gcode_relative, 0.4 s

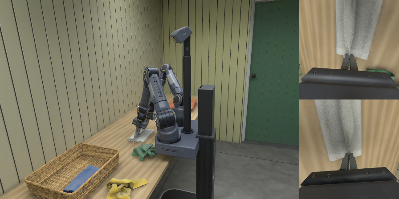R 396 -227 869, 32 0 -95, 95 0 32, 3. L 391 -32 871, 33 0 -95, -95 0 -33, 3. Base. Camera -357 1399 1612, 38 -88 -28, -92 -39 -5

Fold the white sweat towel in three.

T1 G91 G1 X-10.6 Y1.0 Z-18.5 A0.0 B-1.8 C-0.1 S0.0
T2 G91 G1 X-11.3 Y0.0 Z-20.2 A0.0 B-1.8 C-0.1 S1.6
